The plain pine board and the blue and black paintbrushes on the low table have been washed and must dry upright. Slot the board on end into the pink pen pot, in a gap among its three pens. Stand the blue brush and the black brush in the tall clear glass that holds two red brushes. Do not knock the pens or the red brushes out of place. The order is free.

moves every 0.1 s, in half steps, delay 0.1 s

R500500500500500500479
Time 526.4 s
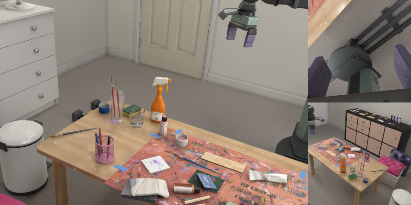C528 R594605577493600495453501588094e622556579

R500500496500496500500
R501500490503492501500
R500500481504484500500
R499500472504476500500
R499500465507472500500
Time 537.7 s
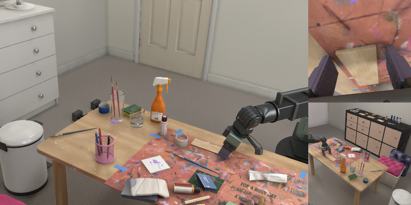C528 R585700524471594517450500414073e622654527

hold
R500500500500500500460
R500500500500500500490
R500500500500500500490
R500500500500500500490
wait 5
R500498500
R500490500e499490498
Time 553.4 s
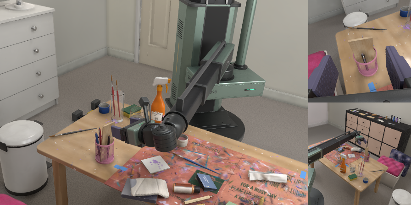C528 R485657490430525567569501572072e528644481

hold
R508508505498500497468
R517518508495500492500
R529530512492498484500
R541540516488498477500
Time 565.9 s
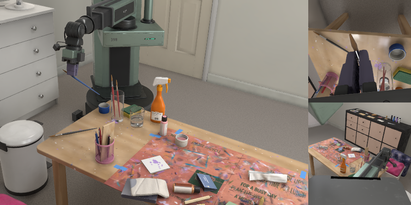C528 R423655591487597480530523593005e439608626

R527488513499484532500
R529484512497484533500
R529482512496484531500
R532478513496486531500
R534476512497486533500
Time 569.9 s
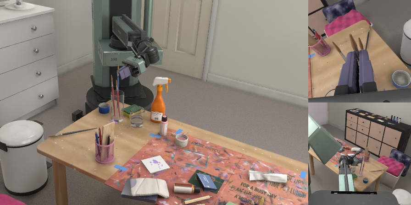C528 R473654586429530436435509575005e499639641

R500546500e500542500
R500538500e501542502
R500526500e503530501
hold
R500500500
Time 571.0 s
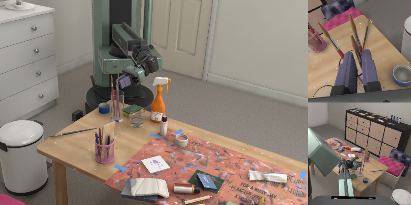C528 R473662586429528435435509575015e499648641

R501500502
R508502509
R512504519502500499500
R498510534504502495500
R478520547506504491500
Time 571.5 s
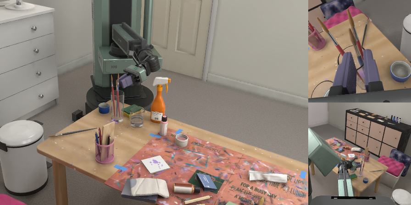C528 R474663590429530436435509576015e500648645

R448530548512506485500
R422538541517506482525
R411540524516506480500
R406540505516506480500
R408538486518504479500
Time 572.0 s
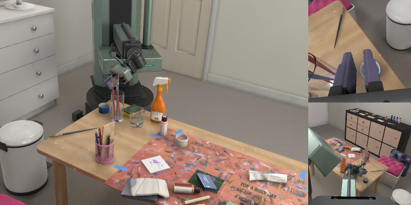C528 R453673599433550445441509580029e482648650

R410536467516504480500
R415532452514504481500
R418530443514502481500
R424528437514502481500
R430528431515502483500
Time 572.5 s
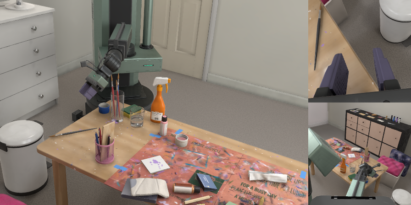C528 R430682586443569455445508583040e460648633

R439528423517502482500
R447530417516504480500
R456530412517504478500
R468528409518504476500
R478526407520506475500
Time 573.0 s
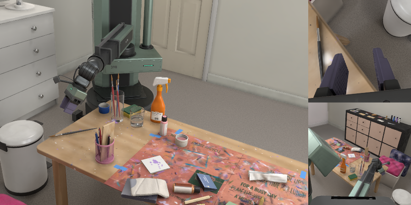C528 R416690563457585470449505586040e442648602

R483524406522506474500
R488522415520506475500
R493518426517506478500
R493512445513504482500
R495508466509502487500
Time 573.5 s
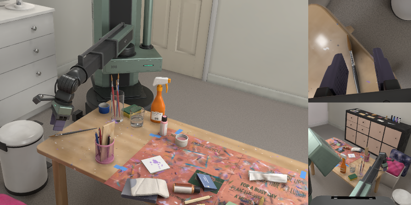C528 R413695542474596486454500589040e432648575

R498504482
hold
hold
hold
R500502500
R500514500e500514500
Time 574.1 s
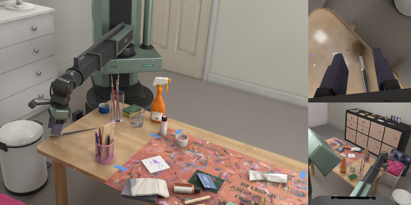C528 R413696539478597489454500589040e429648569

R500528500e500528500
R500532500e500530500
R500522500e500522500
hold
hold
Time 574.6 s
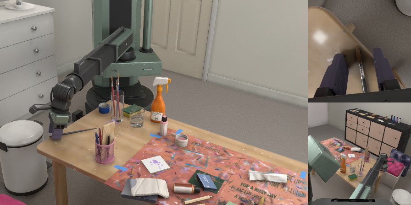C528 R413702539478597489454500589040e429654569

hold
hold
R500500500500500500460
hold
hold
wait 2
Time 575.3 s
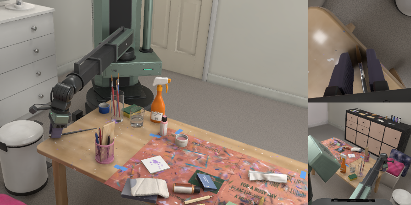C528 R413701539478597489454500589008e429654569

hold
hold
hold
R500496500
R500484500e500484500
R500468500e500468500
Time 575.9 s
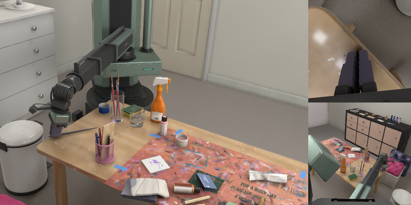C528 R413700539478597489454500589005e429653569

R500454500e500460500
R500446500e501456502
R500444500e501456502
R500448500e500458500
R500460500e496458498
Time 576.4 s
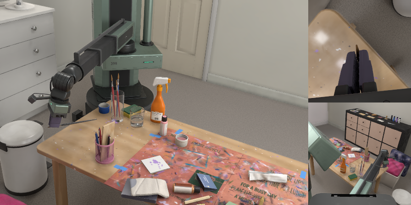C528 R413688539477597488454500589005e430640569

R500478500e496476498
hold
hold
hold
hold
R502498506496500500500
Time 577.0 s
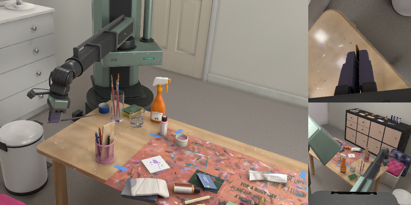C528 R413685539478597489454500589005e429638569

R504496509489502502500
R507492515481502503500
R509488518474502505500
R511484521469504508500
R512478523466504510500
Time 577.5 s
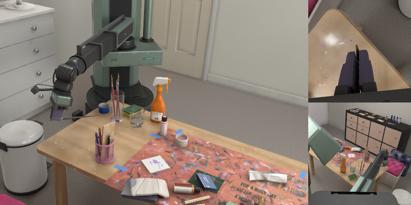C528 R414683542476594476455511589005e432637578

R512474526465502513500
R510470527465502513500
R511466528465502513500
R512460530468502513500
R512458530468502516500
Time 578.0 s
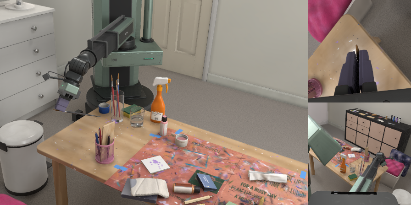C528 R418675550464576446455536581005e441637603

R512456533469502518500
R512452537470504519500
R514448541471504521500
R517446541472504523500
R517444541471502526500
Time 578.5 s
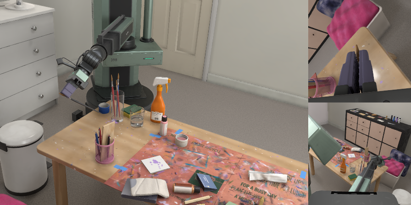C528 R422662560450550429449550570005e451637621

R521442541473502524500
R526442540473500524500
R532440534474500526500
R536438530475500528500
R540438522475498528500
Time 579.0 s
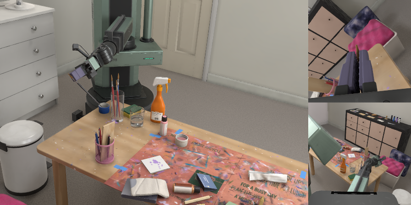C528 R429646571442518420437552557005e460637636

R546438516475496528500
R555438508473496529500
R559436500473498529500
R568438495476500530500
R577438491478500528500
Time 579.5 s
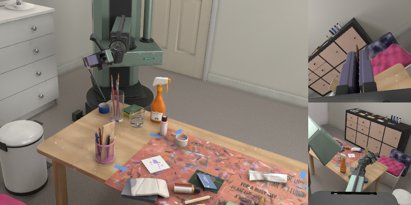C528 R444630574444484419422545544005e472638638

R587442492478500528500
R593448497481500529500
R598458508486502530500
R597468521494502528500
R591482534503504527500
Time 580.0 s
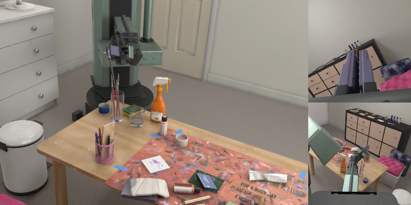C528 R469617575452458423412529539005e489638637

R576496541513506527500
R547508536522508526500
R518516524524510523500
R499518510524508518500
R486518500520508513500
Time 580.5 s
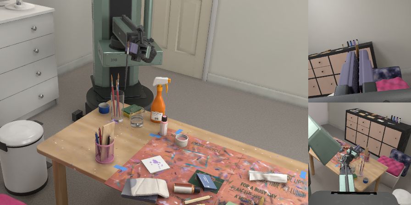C528 R483618583457460419411501546005e495638647

R481514496514506507500
R484510494510504505500
R491506496
hold
hold
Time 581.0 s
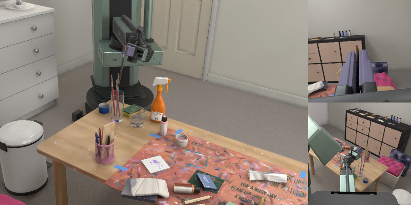C528 R480621582456466417413490549005e493638647

hold
R500504500
R500512500e500512500
R500526500e500524500
R500538500e500536500
R500550500e501542502
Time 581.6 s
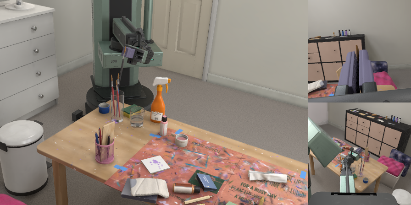C528 R480625582456466417413490549005e493643647

R500558500e501544502
R500554500e501542502
R500550500e500542500
R500550500497500502500e500542500
R500550500e500542500
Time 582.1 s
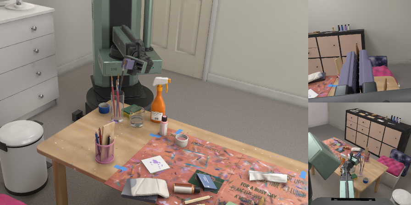C528 R480638582456468416413490549005e493655647

R500550500e500542500
R500548500e500542500
R500548500e500542500
R500546500e500542500
R500538500e499542498
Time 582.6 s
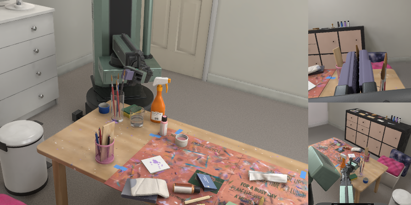C528 R480651583456467416413490549005e493668647

R500526500e499532498
hold
hold
hold
hold
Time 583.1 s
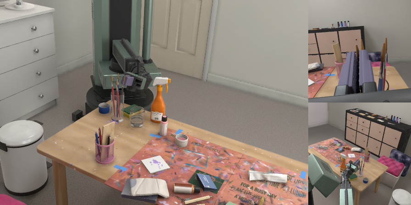C528 R480655583456466417413490549005e493672647

R500500500500500500510
hold
hold
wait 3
R501500502
R505500508
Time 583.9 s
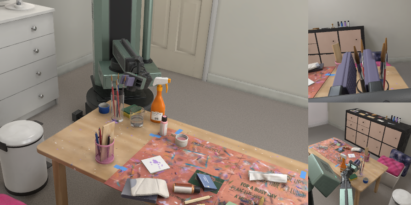C528 R480655583456466417413490549015e493672647

R512500519500502500500
R519500533500506500500
R526500545500510500540
R535500558500514500540
R535500563500518500540
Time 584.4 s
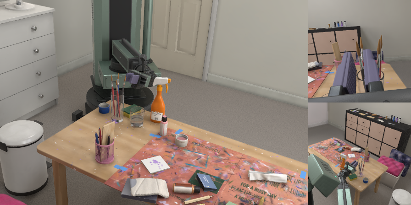C528 R485655591452466419416490554015e497672653

R529500553500518500540
R520500535500514500534
R510500515
R502500503
hold
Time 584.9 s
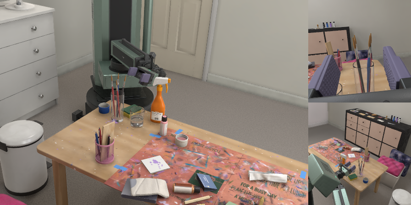C528 R491655602443466425423490563066e506672660

hold
hold
hold
hold
hold
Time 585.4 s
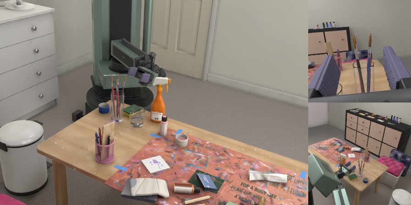C528 R491655602443466425423490563066e506672660

hold
hold
hold
hold
hold
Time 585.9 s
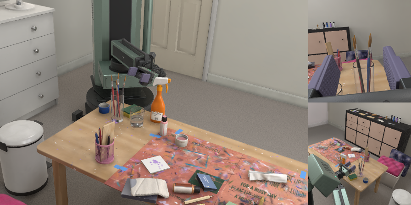C528 R491655602443466425423490563066e506672660

done
